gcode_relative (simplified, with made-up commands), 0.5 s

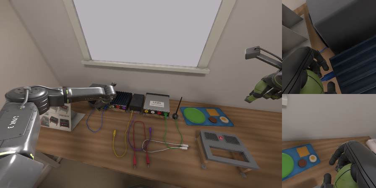R 462 -342 1034, 17 4 -99, 71 -70 9, 10, tips 17 29 107, 17 65 108, 6 43 74, -10 40 66, -22 39 59. L 536 370 757, 19 -4 -98, 3 -100 5, 15, tips 17 -25 107, 17 -66 108, 7 -44 67, -10 -41 58, -22 -40 53. Base. Head 11 38. Camera 107 17 1273, 77 15 -62, 19 -98 0

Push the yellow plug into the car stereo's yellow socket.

T2 G91 G1 X-1.5 Y0.3 Z7.5 A0.0 B0.0 C0.0 S10.3
T2 M100 (thumb) 0.0 -2.8 -0.4
T2 M100 (index) 0.1 2.7 -0.1
T2 M100 (middle) 0.0 0.1 5.0
T2 M100 (ring) 0.0 0.3 4.6
T2 M100 (little) -0.3 0.2 2.5
